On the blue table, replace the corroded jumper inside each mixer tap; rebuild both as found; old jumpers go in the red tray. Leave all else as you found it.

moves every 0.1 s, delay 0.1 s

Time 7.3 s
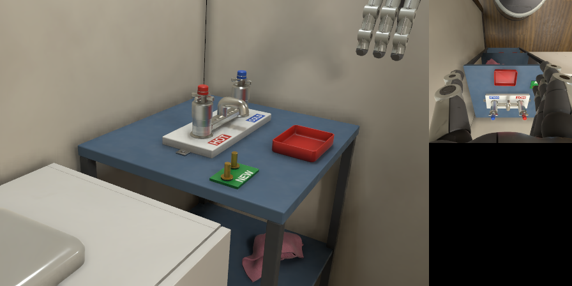C523 R591529458500600500444500417152t500408676i530590678m500590678r470590678e645418387

hold
Ri500503499r500503499
Ri500513494r500513494
Ri500520490r500520490
Ri500528483r500528483
Ri500522485r500522485
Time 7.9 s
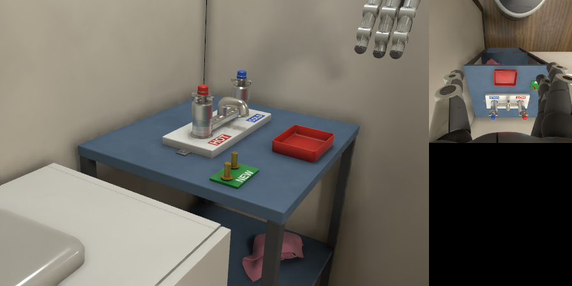C523 R591529458500600500444500417152t500408676i530606671m500590678r470606671e645418387

Ri500512491r500512491
Ri500506495r500506495
Ri500503497r500503497
Rt500501500m500499500
R498500498500501500500t500509500i500502498m500491500r500502498
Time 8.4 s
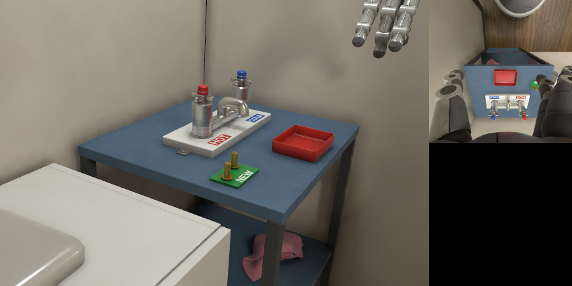C523 R591529458500600500444500417152t500407676i530622659m500590678r470622659e645418387

R496501496500503500500t500512500m500488500
R491502492500507500500t500511499m500489499
R487503488500511500500t500509499m500490499
R483504484500514500500t500508500m500489500
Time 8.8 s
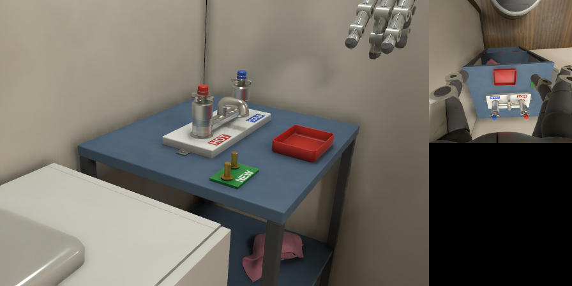C523 R588530455500600500437500422134t500420676i530622660m500577678r470622660e644418386

R480505481500516500500t500507500m500488500
R478505480500518500500t500507500m500488500
R478505480500518500500t500507500m500488500
R478504480500517500500t500507500m500488500
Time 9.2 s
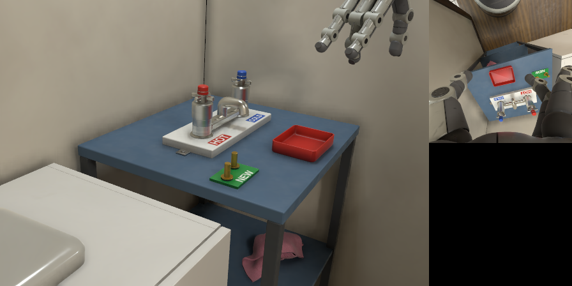C523 R580532448500600500422500438114t500427676i530622660m500564678r470622660e640418384

R478504479500517500500t500508500m500488500
R478505479500518500500t500509500m500488500
R478505480500518501500t500509500m500488500
R479505481500517501500t500510499m500488500
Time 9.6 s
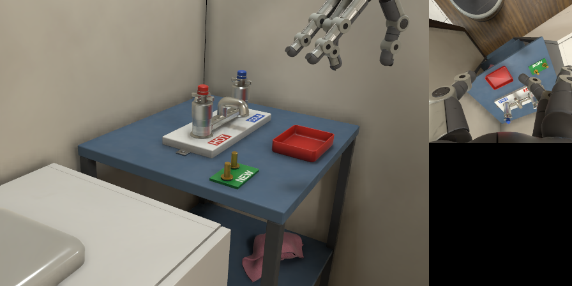C523 R570534440501600500408501461092t500435676i530622660m500550678r470622660e635420381

R479505480500517500500t500510500m500488500
R478505480500517500500t500510500m500488500
R478504480500517501500t500509500m500488500
R479505480500518501500t500511500m500495500
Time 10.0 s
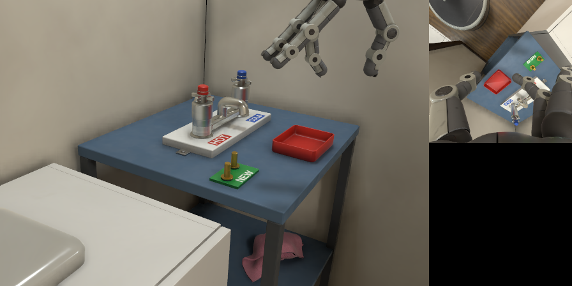C523 R558537430500600500400500491064t500447676i530622660m500534678r470622660e629421378

R479505480500518500500t500512500m500495500
R478505480500517500500t500512500
R478505480500517500500t500512500
R479504481500516501500t500512500
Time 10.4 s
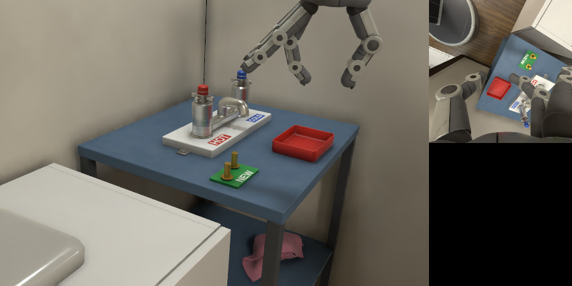C523 R550539423500600500401500515047t500458676i530622660m500528678r470622660e623424375

R481504482500515501500t500505499i500502498m500491498r500502498
R486503486500512500500t500516495i500499501m500474490r500499501
R490502491500508500500t500504499i500503497m500496499r500503497
R495501495500504501500t500502501i500504496m500509503r500504496
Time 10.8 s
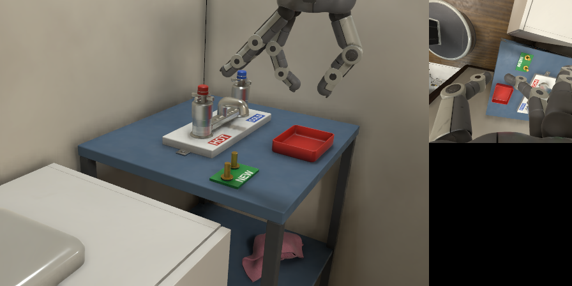C523 R541540415500600500408500538017t500472674i530621661m500513673r470621661e618426372

hold
R500500500500500500500i500505496r500505496
Ri500503497r500503497
Ri500503497m500501500r500503497
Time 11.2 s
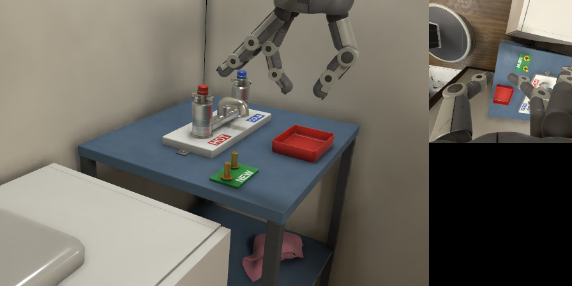C523 R540541414500600500408500540032t500471676i530623658m500526678r470623658e617427371

B504500499
B513500496
B526500493
B538500489
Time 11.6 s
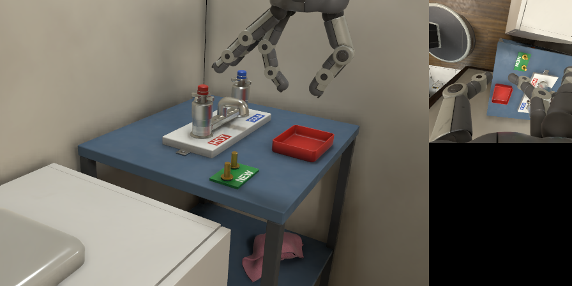C523 R538540417500600501409499541033t500471676i530625657m500527678r470625657e615427373

B548499486
B556499483
B561499483
B563499483
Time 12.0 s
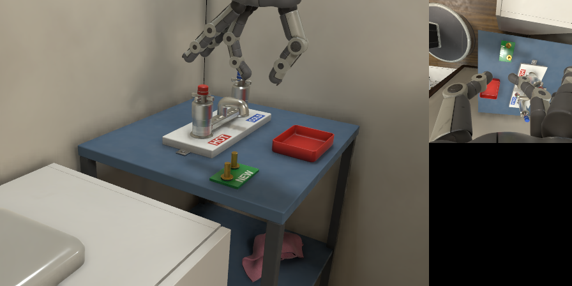C523 R523541437500600501411500545033t500471676i530625657m500527678r470625657e600427387

B562499483
B558499484
B551499486
B542499489
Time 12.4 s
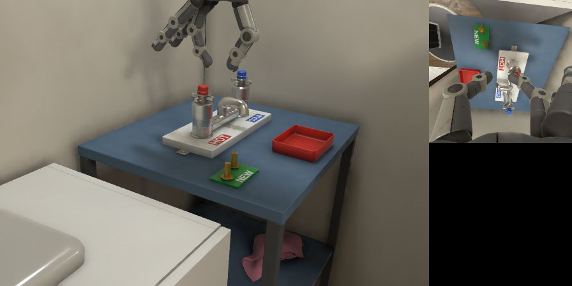C523 R507541461500600500413500549033t500471676i530625657m500527678r470625657e581427407

B531500492
B518500496
hold
hold
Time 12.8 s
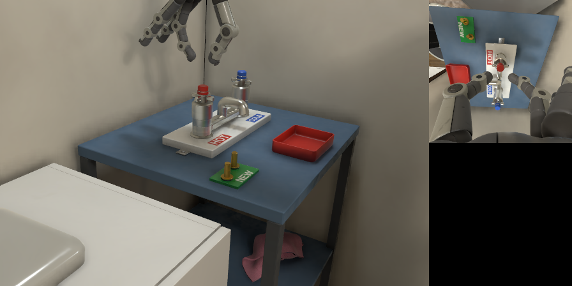C523 R499541471500600500414500551033t500471676i530625657m500527678r470625657e571427419

hold
hold
R500502501500499500500
R501504500500497500500
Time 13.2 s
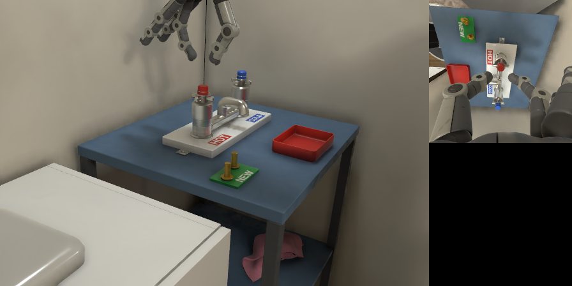C523 R500541471500600500414500551033t500471676i530625657m500527678r470625657e571427418

R501505500500493500500
R500506501500489500500
R500507501500486500500
R501508501500483500500
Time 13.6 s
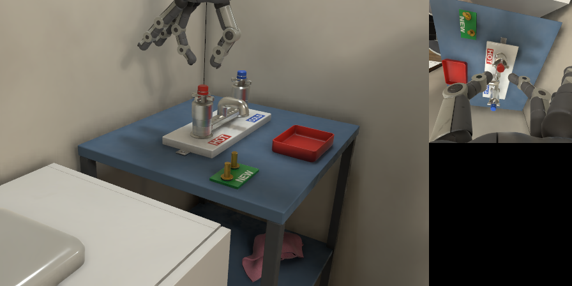C523 R500543471500600500408500540033t500471676i530625657m500527678r470625657e571427420

R501508501500482500500
R501509502500482500500
R501509501500481500500
R501509501500481500500
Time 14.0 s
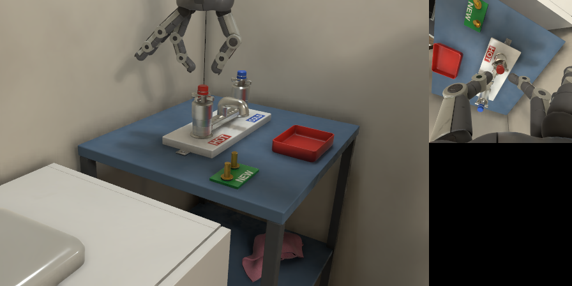C523 R500547472500600500401500513033t500471676i530625657m500527678r470625657e571428422

R500508501500482500500
R500508502500483500500
R500509501500485500500
R501512501500488500500
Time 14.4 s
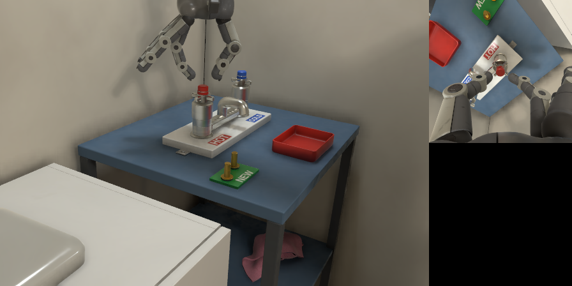C523 R501551472500600500401500485033t500471676i530625657m500527678r470625657e571430425

R501517500500493500500
R501521500
R500519500
R500513500
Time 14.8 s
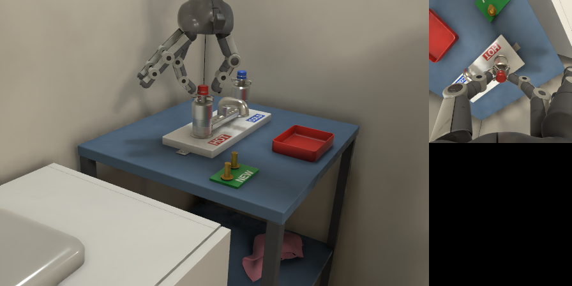C523 R501559472501600500403501476033t500471676i530625657m500527678r470625657e569432428

R500507500
R500504500
hold
hold
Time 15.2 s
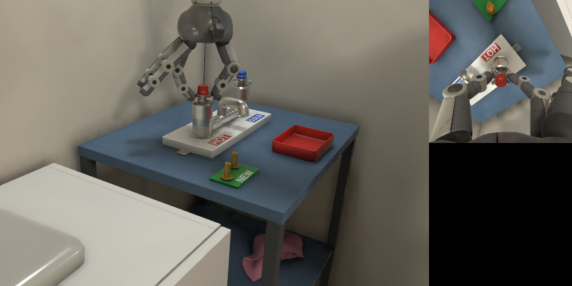C523 R501562472500600500403500477033t500471676i530625657m500527678r470625657e568434429

hold
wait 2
R499500501t500505500m500495500
R499501501
R499501501t500505500m500495500
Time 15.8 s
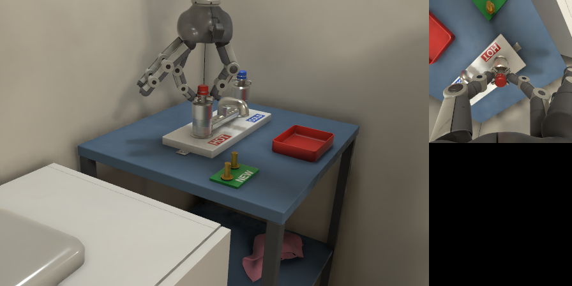C523 R501562472500600500403500477029t500473676i530625657m500525678r470625657e568434429

Rt500505500m500494500
Rt500505500m500495500
Rt500500499m500498500
Rt500515494i500497503m500477490r500497503
Rt500530486i500493506m500457475r500493506
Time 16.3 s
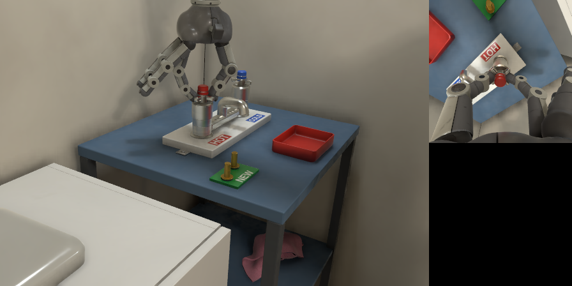C523 R500562473500600500403500477021t500476676i530625657m500520679r470625657e567434429

Rt500540477i500493506m500445460r500493506
Rt500539478i500492506r500492506
Rt500535481i500492506m500450467r500492506
Rt500529486i500492506m500456474r500492506
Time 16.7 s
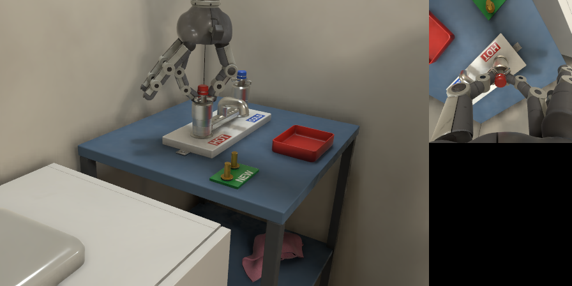C523 R500562473500600500403500477016t500479675i530616664m500518677r470616664e567434429

Rt500524489i500492505m500463480r500492505
R500497500t500519493i500492505m500470486r500492505
R500495500t500520492i500492505m500468485r500492505
R500493500t500524489i500492505m500463480r500492505
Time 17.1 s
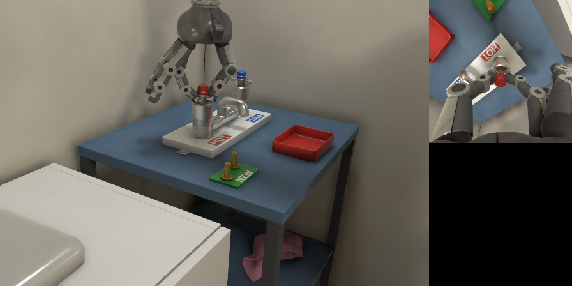C523 R500562473500600500403500477017t500478675i530607670m500519678r470607670e567434429

R500493500t500529486i500492504m500458475r500492504
R500493500t500532484i500495502m500453471r500495502
R500497500t500527487i500495502m500459476r500495502
R500498500t500522491i500493503m500466483r500493503
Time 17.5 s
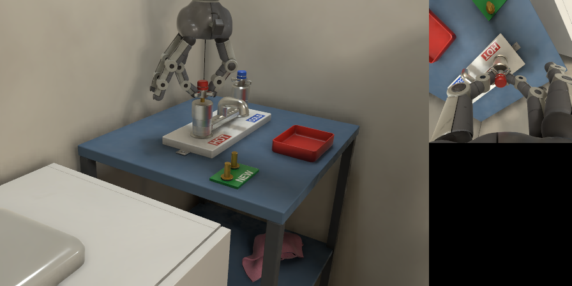C523 R500560473500600500403500477016t500479675i530598675m500518678r470598675e568433429

Rt500518493m500471487
R500498500i500496501r500496501
R500499500i500500499m500471486r500500499
hold
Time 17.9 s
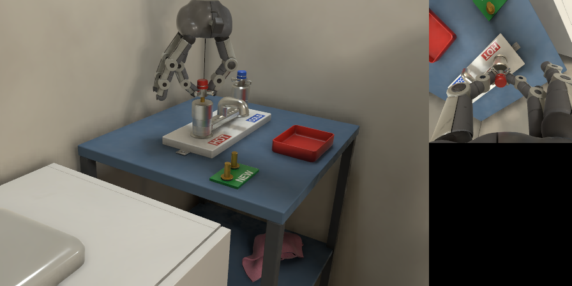C523 R500559473500600500403500477017t500479675i530591677m500519678r470591677e568433429

hold
R501496500t500514495i500502500m500477490r500502500
R501492500500501500500t500511496m500481492
R500486500500504500500t500509497m500484494
R500480500500508500500t500508498m500487495
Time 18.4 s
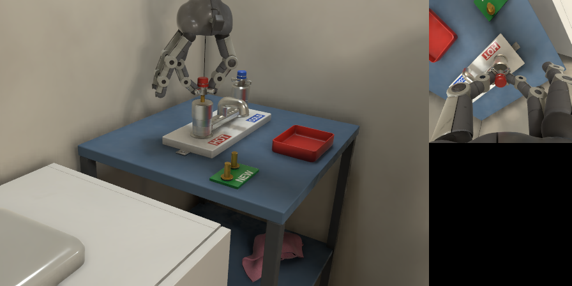C523 R500557473500600500403500477017t500478675i530594676m500519678r470594676e569432428

R501474499500513500500m500486494
R503472498500517500500t500509497m500485494
R504471497500519500500t500510496
R505472496500519500500t500511496m500484494
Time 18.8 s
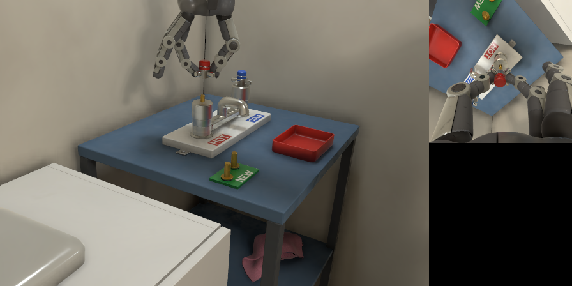C523 R501547472500600501400500496018t500477676i530594677m500519678r470594677e572428424

R507474493499518500500
R510478489499518500500t500511496m500483493
R510489482500514500500m500484494
R509503476500510499500
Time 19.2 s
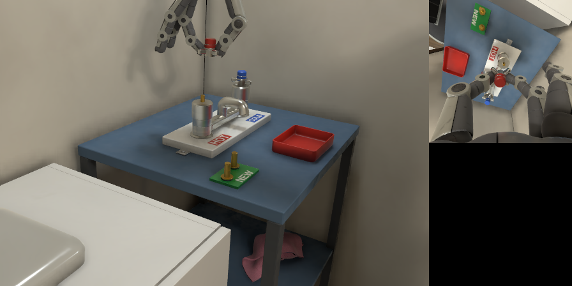C523 R504536469499600500403499524018t500478676i530594677m500519678r470594677e577423418

R504522471500505499500
R499537468
R495544469
R493546471
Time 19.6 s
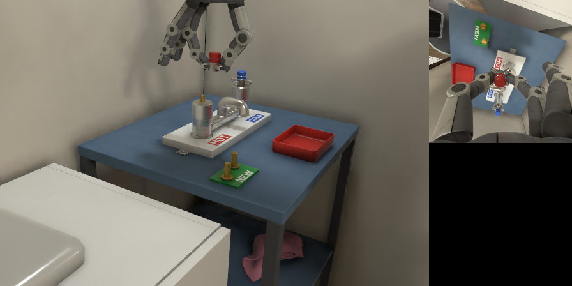C523 R505544457500600500406500533018t500478676i530594677m500519678r470594677e577422414

R491548474
R489549477
R490548481
R491545485t500510497m500485495
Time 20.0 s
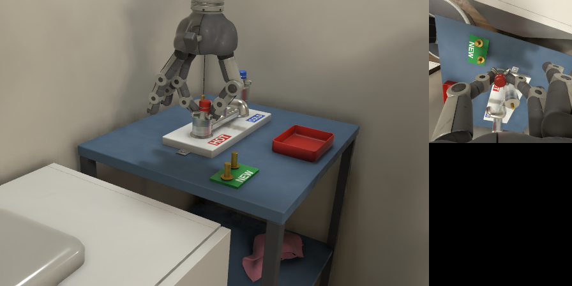C523 R501565445501600500406501533018t500478676i530594677m500519678r470594677e566429414

R494537491
R497528495
R499519498
R500513499
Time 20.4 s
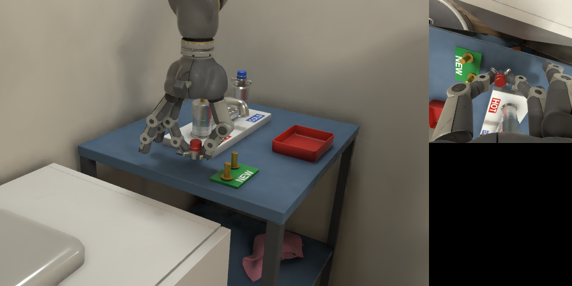C523 R498582441501600500406501533018t500478676i530594677m500519678r470594677e556438415

R500507500
R500504500
hold
hold
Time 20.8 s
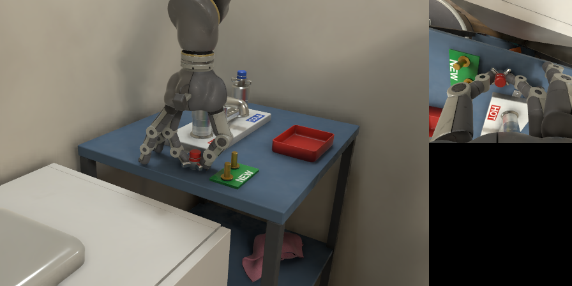C523 R498586440500600500406500533018t500478676i530594677m500519678r470594677e555440416

hold
Rt500505498m500492497
Rt500501500m500499500
Rt500498500m500501500
Rt500497500m500503500
R500499501t500496500m500504500
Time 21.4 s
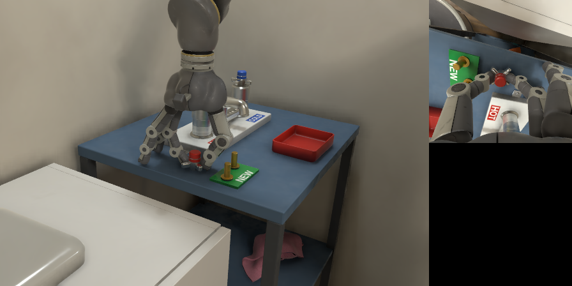C523 R498586440500600500406500533021t500476676i530594677m500521679r470594677e555440416

R500496501t500494500i500509496m500507500r500509496
R500488500t500496500i500517491m500505500r500517491
R501480500i500517490r500521487
R501471500500501500500t500491500i500516490m500509500r500519487
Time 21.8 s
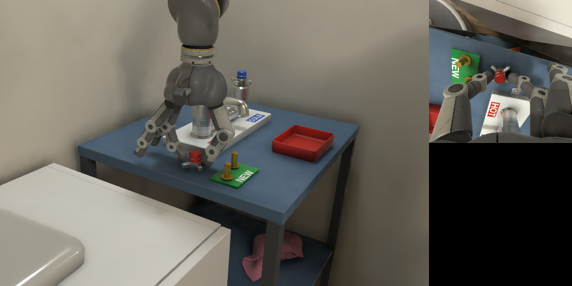C523 R498583441500600500406500533032t500471676i530606671m500527679r470606671e556438416

R500463504500502500500t500489500i500514489m500510500r500514489
R501463516500506500500i500511491r500509493
R502467530500512500500i500507494r500505496e512490501
R502472541499516499500
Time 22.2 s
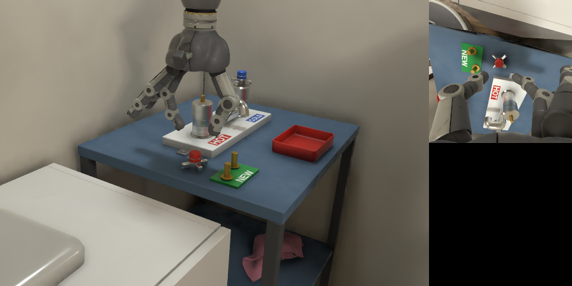C523 R498569443499600501407499537050t500463676i530620661m500536679r470622659e563431414

R501476546499518499500i500502498
R502483548500517500500i500501499
R502489544500515500500
R501499532500510500500
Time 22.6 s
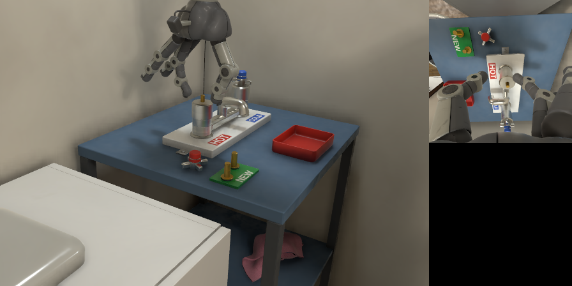C523 R500558465500600500421500561053t500460676i530624657m500537679r470624657e565431418

R500510520501505500500
R500519509
R500523503
R501520500
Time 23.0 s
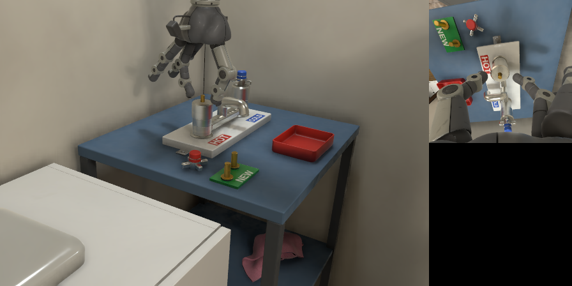C523 R500563473500600500426500567053t500460676i530625657m500537679r470624657e563435423

R501513500
R500507500
R500504499
R500502500
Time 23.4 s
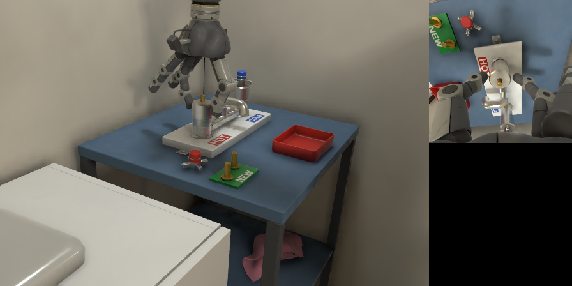C523 R500569473500600500426500567054t500460676i530625657m500537679r470624657e561438424

hold
hold
hold
Rt500506500m500494500
R500500500500499500500
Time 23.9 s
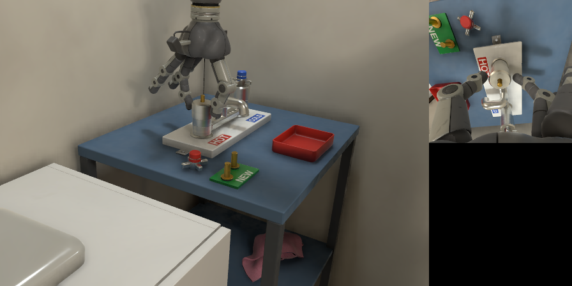C523 R500569473500600501426500567054t500460676i530625657m500537679r470624657e560438424

Rm500494500
Rt500506500m500494500
Rt500506500m500494500
Rt500503499i500500501m500495498
R500499500t500506498i500495504m500490497r500497502
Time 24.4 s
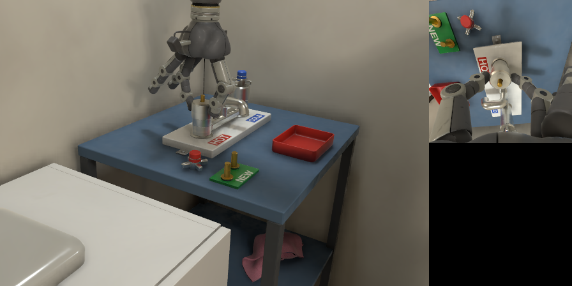C523 R500569473500600501425500566041t500466677i530625657m500531679r470624657e560438425

R500497500500501500500t500510497i500493506m500484495r500493506
R500491500t500510497i500489509m500484495r500492506
R500484500t500511497i500493505m500483495r500492506
R500473500i500495503r500492506
